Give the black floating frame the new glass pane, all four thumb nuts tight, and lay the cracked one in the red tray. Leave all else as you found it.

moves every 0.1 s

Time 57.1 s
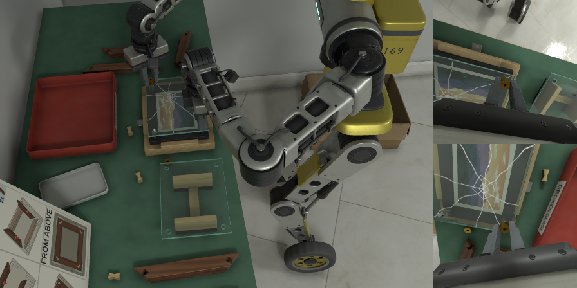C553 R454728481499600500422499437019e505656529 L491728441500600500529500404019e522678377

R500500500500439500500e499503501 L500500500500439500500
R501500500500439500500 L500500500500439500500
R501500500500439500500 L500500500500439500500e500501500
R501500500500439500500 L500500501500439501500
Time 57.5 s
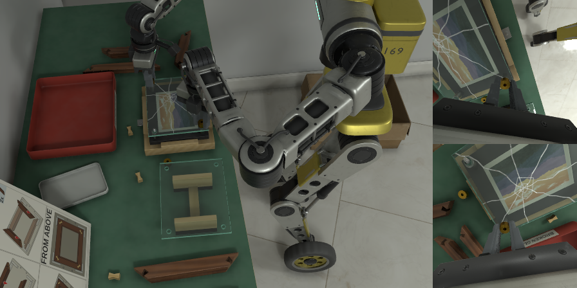C553 R454728481500600499500499400019e505657530 L491728441500600500593499463019e522680377

R501500500501439500500 L500500501500439501500
R501500500501440500500 L500500501500440500500
R500500500500440500500 L500500501501440500500
R500500500500439500500 L500500501501439501500
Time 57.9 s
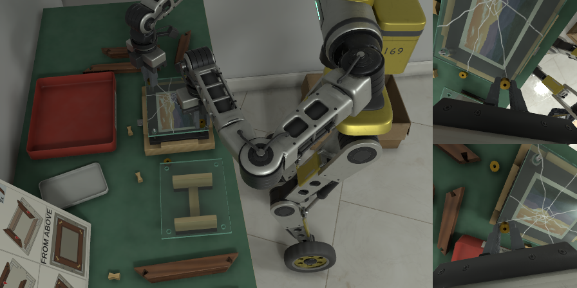C553 R454728481500600500578500437019e505660530 L491728441500600500587500549019e522682377

R500500500500439500500 L500500501500439501500e500502501
R500500500500439500500 L500500501500439500500
R500500500500439500500 L500500501500439500500
R500500500500439500500 L499500500501440500500
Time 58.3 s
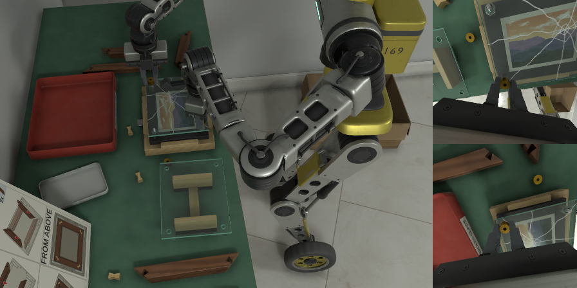C553 R454728481500600500599500510019e504661531 L491728441500600500527500596019e523683378

R500500500500440500500 L499500500501440500500
R500500500500440500500 L499500500500439500500e500502501
R500500500500439500500 L499500500500439500500
R500500500500439500500 L499500500500439500500
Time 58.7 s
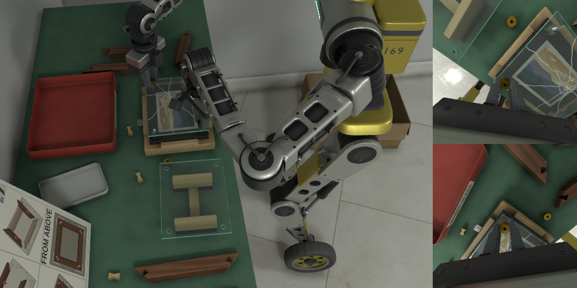C553 R454728481500600500545500589019e504663531 L491728441500600500434500575019e523685378

R500500500500439500500 L500500500500439500500
R500500500500439500500e500500500 L500500500500439500500
R500500500500443500510 L500500500500443500510
R500500500500464501509 L500500500500464500509
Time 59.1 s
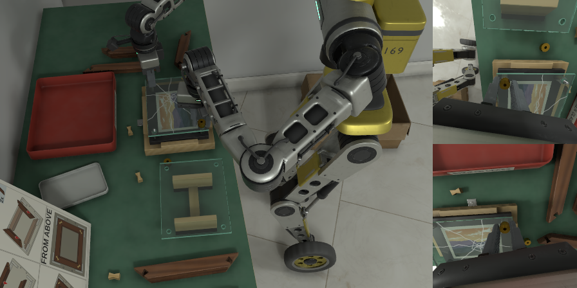C553 R454728481500600500471500596021e504663532 L491728441500600500400500509024e523688379

R500500500500486500500 L500500500500487500500
R500500500500498500500 L500500500500498500500
R500500500
hold
hold
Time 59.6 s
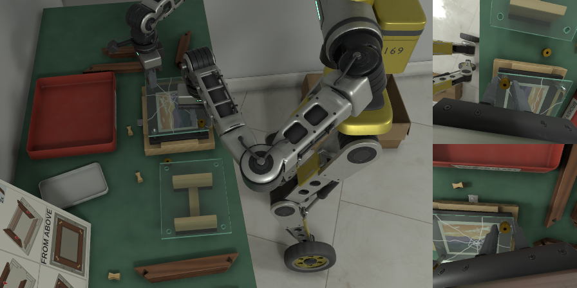C553 R454728481500600500460500592028e504663532 L491728441500600500400500497028e523688379

hold
R500500500500525500500 L500500500500525500500
R500500500500549500500 L500500500500549500500e498492499
R500500500500560500500 L500500500500560500500
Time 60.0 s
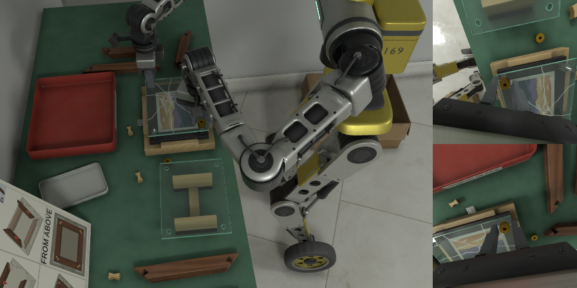C553 R454728481500600500504500600028e504663532 L491728441500600500409500541028e523687378

R500500500500561500500 L500500500500560500500
R500500500500561500500 L500500500500561500500
R500500500500560500500e501495499 L500500500500561500500
R500500500500560500500 L500500500500561500500
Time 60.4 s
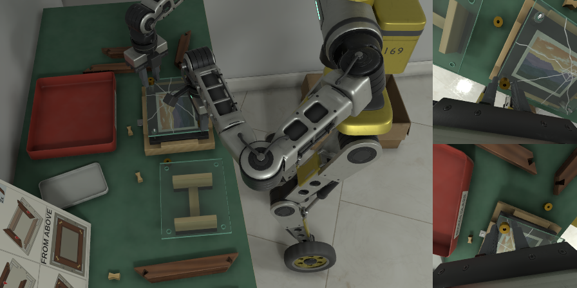C553 R454728481500600501580499559028e504662531 L491728441500600500475500597028e523685378

R500500499500561500500 L500500500500560500500
R500500499499561500500 L500500500500560500500e499491498
R500500500500560500500 L500500500500561500500
R500500501500560500500 L500499500500561500500
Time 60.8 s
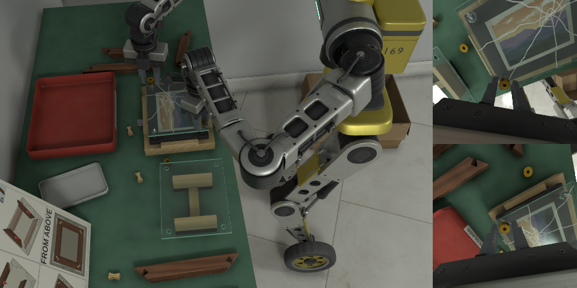C553 R454728481501600500597500475028e504661531 L491728441500600500560500580028e522682377

R500500500500561500500 L500500500500561500500
R500500500500561500500 L500500500500561500500
R500500500500561500500e501493498 L500500500500560500500
R500500500500561500500 L500500500500560500500
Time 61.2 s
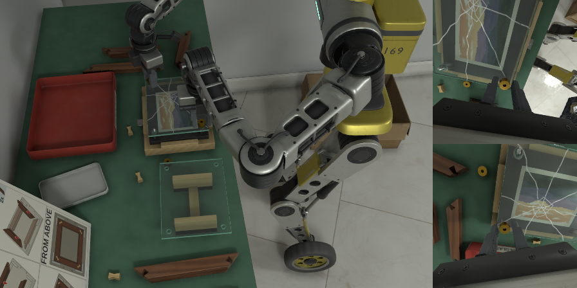C553 R454728481500600500541500409028e505659530 L491728441500600500600499504028e522681377

R500499500500560500500 L500500500500561501500
R500500500500560500500 L500500500500561501500
R500500500500561500500 L500500500499561500500e499493499
R500500500500561500500 L500500500499561500500
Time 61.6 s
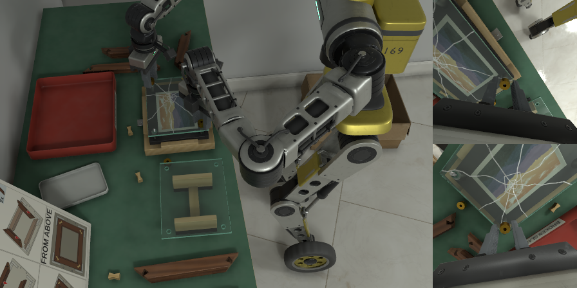C553 R454728481500600500455500411028e505657530 L491728441500600499566500425028e522679377

R500500500500560500500 L500500500500560500500
R500500500500560500500 L500500500500560500500
R500500500500557500472 L500500500500557500472
R500500500500536500500 L500500500500536500500
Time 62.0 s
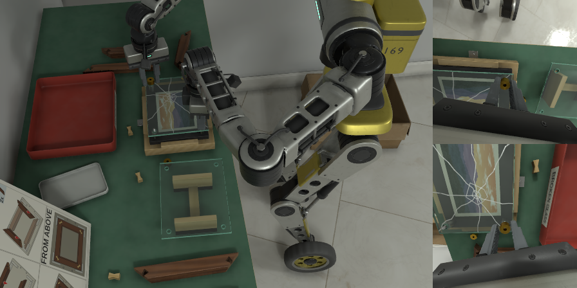C553 R454728481499600500404499473019e505655529 L491728441500600500489500401019e522678377

R500500500500514500500 L500500500500513500500
L500500500500502500500
R500500500500496500500 L500500500500496500500
R500500500500475500500 L500500500500475500500
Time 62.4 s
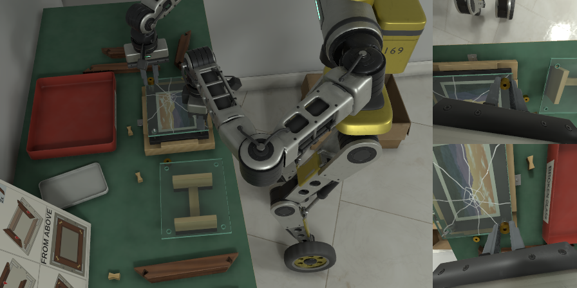C553 R454728481499600500404499472019e505655528 L491728441500600500491500400019e522678377

R500500500500452500500 L500500500500453500500
R500500500500441500500 L500500500500442500500e500501500
R500500500500440500500 L500500500500440500500
R500500500500440500500 L500500500501439500500
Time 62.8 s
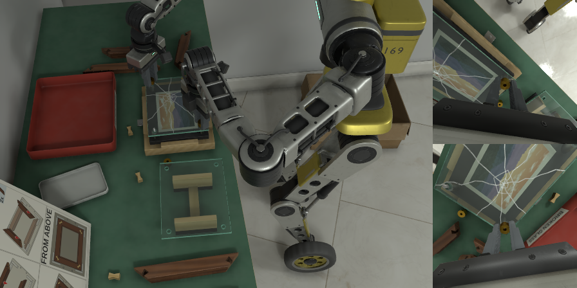C553 R454728481500600500447500415019e505657530 L491728441500600500559500419019e522678377

R500500500500439500500 L500500500501439500500
R500500500500439500500e500501500 L500500500500439500500
R500500500500439500500 L500500500500439500500e500501500
R500500499500439500500 L500500500500439500500
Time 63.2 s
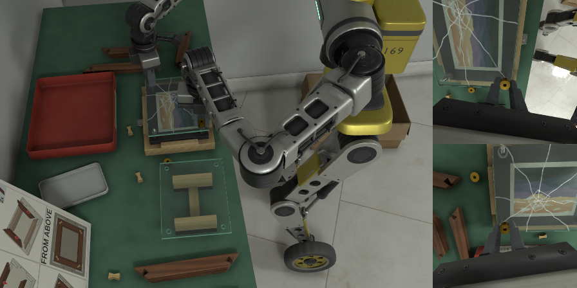C553 R454728481500600500544499410019e505658530 L491728441500600500600500507019e522680377

R500500499500440500500 L500500500500440500500
R500500499500440501500 L500500500500440500500
R500500499500439500500 L500500500500439500500
R500500499500439500500 L500500500500439500500
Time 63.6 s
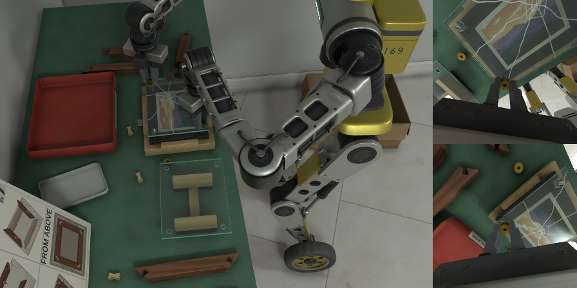C553 R454728481500600500597500477019e505660530 L491728441500600500557500582019e522682377

R500500499500439500500 L500500500500439500500e501502499
R501500500500439500500 L500500500500439500500
R501500500500439500500 L500500500500439500500
R501500500500439500500 L500500500500440500500
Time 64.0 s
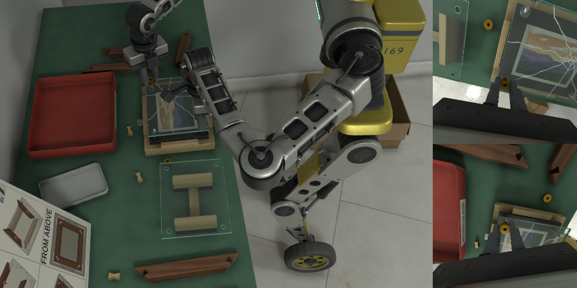C553 R454728481500600500579500561019e504662531 L491728441501600500472500596019e523684378

R500500500500439500500 L500500500500440500500
R500500500500439500500 L500500500500439501500e501503500
R501500500500440500500 L500500500500439501500
R501500500500440500500 L500500500500439500500
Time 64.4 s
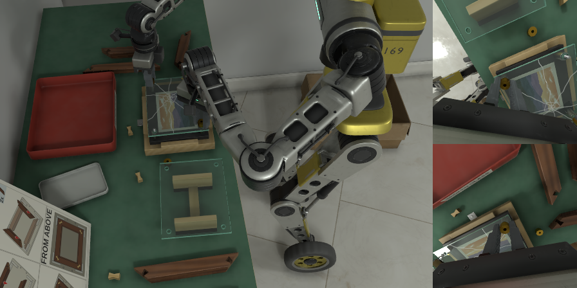C553 R454728481500600500502500600019e504663532 L491728441500600500408500539019e523686378

R501499500500443500500 L500500500501443500500
R500498500500464500500 L500498500500464500500
R500497500501487500500 L500496500500487500500
R500494500 L500494500
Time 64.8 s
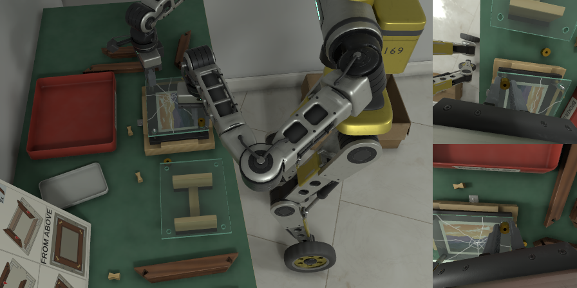C553 R454727481500600500460499592019e504663532 L491727441500600500400500497019e523688379

R500492500500500500500 L500492500
R500494500
hold
hold
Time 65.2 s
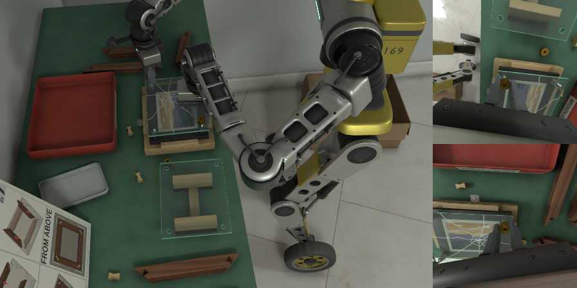C553 R454725481500600500460500592019e504662532 L491725441500600500400500497019e523687379

R500495500 L500493500
R500489501 L500486499e498486496
R500485503500501500500 L501484496500503500500e499482494
R500485505500503500500 L501488493500509500500e502486493
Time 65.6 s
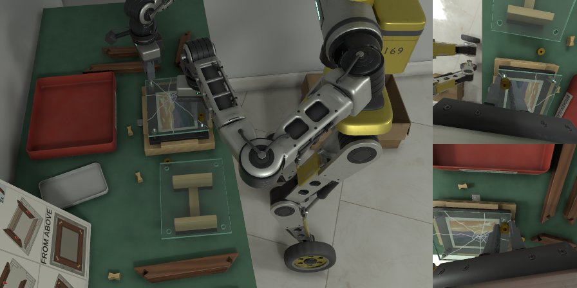C553 R454721481500600500460500592019e504660533 L491721441500600500400500499019e522682378

R500490508500511500500 L500494490500522500500e505492492
R500497510500520499500 L499500487500536500500e508496490
R501502513500531499500e501495511 L499504485500547500500e509496490
R502505515500540500500 L498506484500553500500
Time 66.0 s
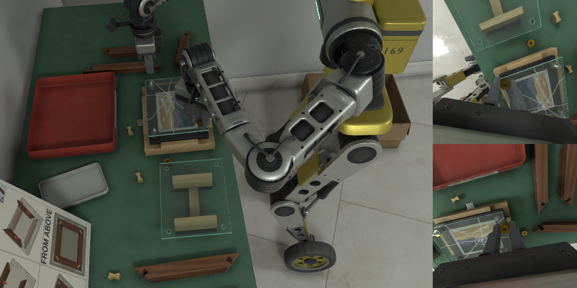C553 R454719485500600500488500599019e505658537 L491720435500600500411500545019e525680374

R503506515500545500500 L498506485500556500500
R502508515500546500500 L498507487499556500500
R502509514500547500500 L497508488499556500500
R503510513500547500500 L497510489500556500500
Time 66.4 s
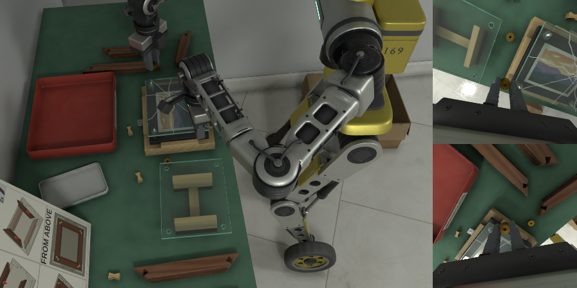C553 R455723492500600500560500580019e505657543 L489723429500600500482500598019e529680370

R503511512500547500500 L498511490500556500500
R503513511500546500500 L498512491500556500500e505499496
R503514510500546500500 L497512493499556500500e504498496
R503515510500546500500 L496512493500556501500e503500498
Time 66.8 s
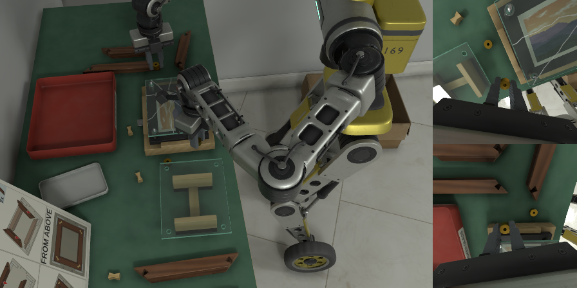C553 R457729497500600500597500525019e505658547 L488729426500600500560500580019e531680368

R503518509500543500500 L497514493500556500500e504501497
R502522506500537500500 L497517494500553500500
R502525503500526500500 L497521496500543500500
R501527500500515500500 L498526498500530500500
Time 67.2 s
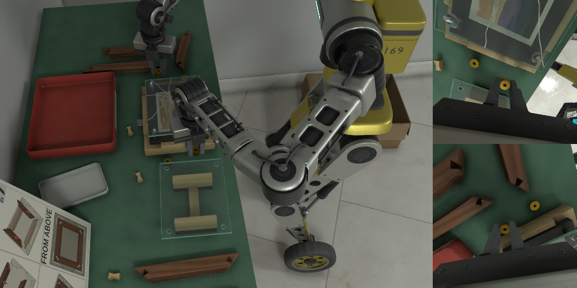C553 R458737499501600500598500481019e505661549 L487735423501600500596500529019e532681367

R501524498500507500500 L499527501500517501500
R500519497e500507495 L499524502
R500512497 L500516502500501500500
R500506498 L500507501
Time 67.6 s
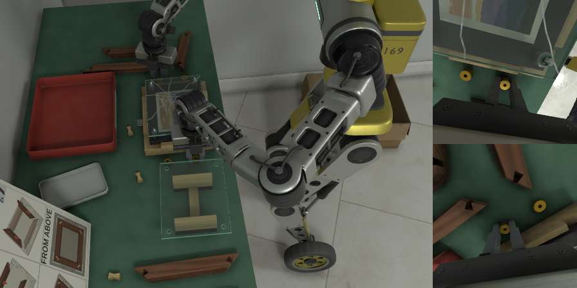C553 R458746498501600500597499474019e505665547 L487746424500600500599500514019e532685368

L500502500
R500500500500500500515 L500501500500501500515
hold
L500500500500500500500
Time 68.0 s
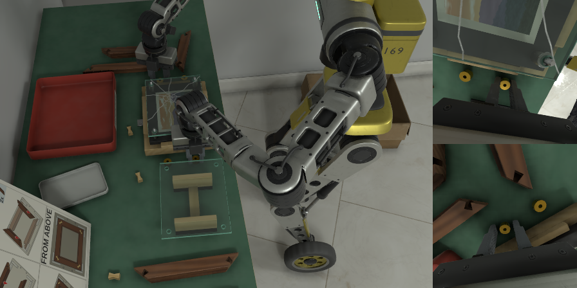C553 R458746498501600500597499474034e505666546 L487746424500600500599500513019e532685369

hold
hold
hold
R500499500
R500496500 L500496500
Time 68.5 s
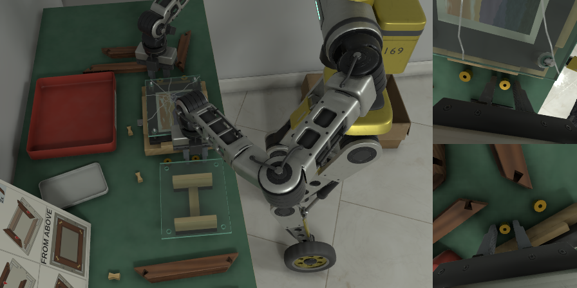C553 R458746498501600500597499474034e505666546 L487746424500600500599500513034e532685369

R500489500 L500489500
R500474500 L500473500
R500459501 L500459499
R500451500 L500452500
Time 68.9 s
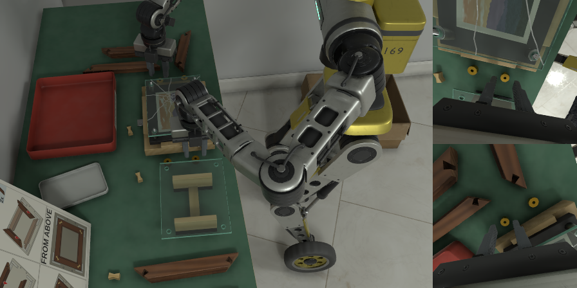C553 R458738498500600500597500474034e505660548 L487738424500600500599500513034e532681368

R501453500 L500453500
R500466500500500500500 L500466500
R500480500 L500480500
R500492500 L500492500
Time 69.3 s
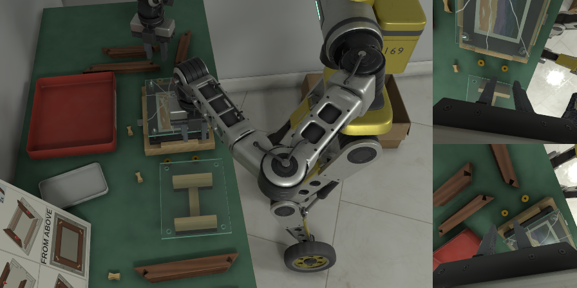C553 R458721498500600500597500474034e507653550 L487721424500600500599500513034e531676368

hold
hold
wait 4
L499501501
hold
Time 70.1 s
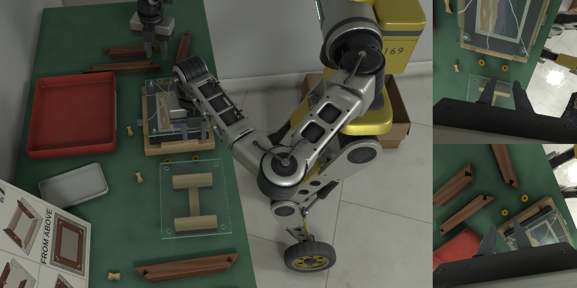C553 R458720498500600500597500474034e507652550 L487720424500600500599500513034e530676368

L500500500
hold
hold
B495500500
B489500500
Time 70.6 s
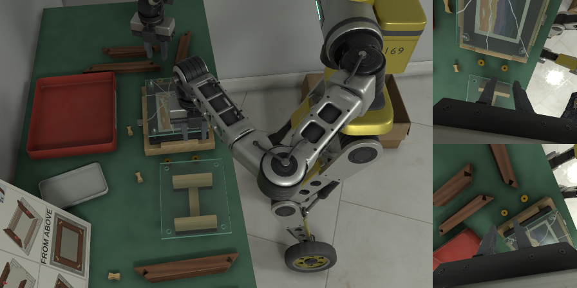C553 R459720498501600500597499474034e507652550 L487720424500600500599500513034e531676368

B488500500
hold
hold
R498501500
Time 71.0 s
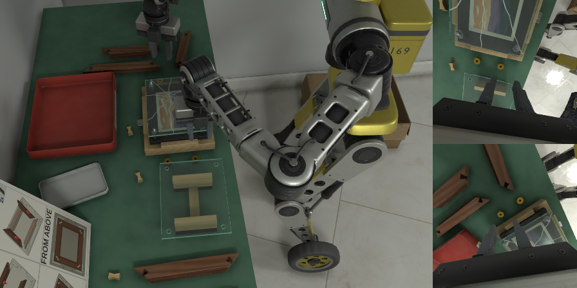C553 R461720498500600500597500474034e511652550 L490720424500600500599500513034e534676368

hold
hold
hold
hold
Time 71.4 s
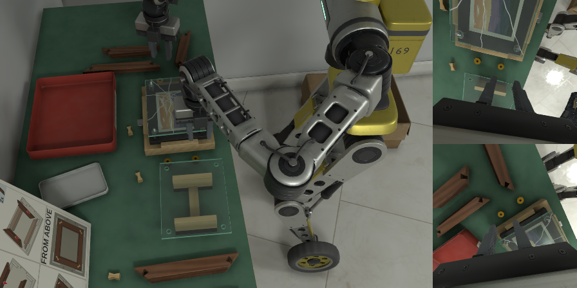C553 R461720498500600500597500474034e510652550 L490720424500600500599500513034e534676368

R501499500500499500500 L499500501498502503500
R502498500501497500500 L496501503494505507500
R504495501502491500500 L491502504486509516500
R506491501502485500500 L486502504480512525500
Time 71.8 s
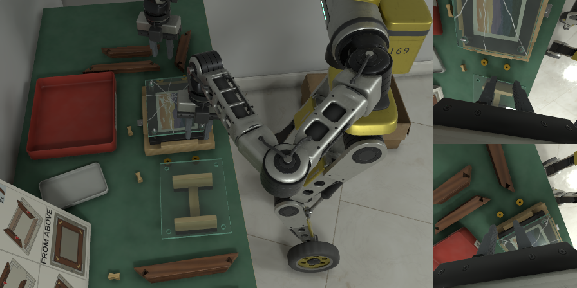C553 R463718498500600502599500483034e510651550 L487721425483598487598518502034e532676369

R509486502503478500500 L485501500478510532500
R512482502505471500500 L487501494479506534500
R514479501506467501500 L492500492484502535500
R515479501507465501500 L496498493490499535500
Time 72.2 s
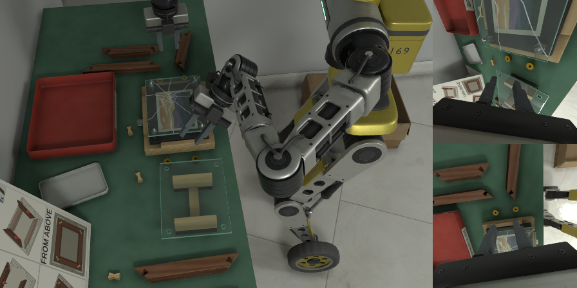C553 R468710499497600509596501526034e512647551 L483721423438571466578561485034e531679371

R514478502507465502500 L501496496498496535500
R513478501506465503500 L505495500505496535480
R513478501505464503500 L508495502512496536500e509518498
R514478501504464504479 L510495503517497536500
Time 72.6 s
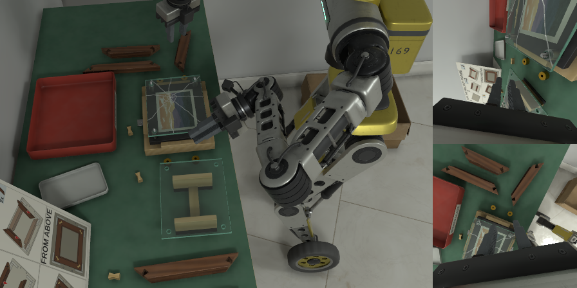C553 R474701499486598513570500572029e515641555 L486719423413535466538592498014e534686370

R513478500504464505500e511484514 L510494503523501535500
R513478499504465505500 L512493501526506534500
R514478498503465505500 L517492500525514530500
R514478498502464506500 L524493503522523525500
